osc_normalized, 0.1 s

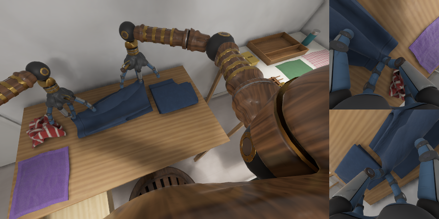R 705 -93 945, -19 0 -98, 98 1 -19, 0, tips 0 -3 177, 116 0 177, 0 16 177, -116 0 177. L 644 335 880, -30 0 -95, -95 0 30, 0, tips 0 7 178, 115 0 177, 0 -11 178, -116 0 177. Base. Head -21 59. Camera 102 -22 1595, 47 -18 -86, -35 -94 0

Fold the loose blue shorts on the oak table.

[0.053, 0.000, -0.052, -0.002, 0.010, -0.012, 1.00, 0.000, 0.000, 0.000, 0.000, 0.000, 0.000, 0.000, 0.000, 0.000, 0.000, 0.000, 0.000, 0.027, 0.001, -0.026, -0.010, 0.039, 0.000, 1.00, 0.000, 0.000, 0.000, 0.000, 0.000, 0.000, 0.000, 0.000, 0.000, 0.000, 0.000, 0.000, 0.000, 0.000, 0.000, 0.000, 0.000]
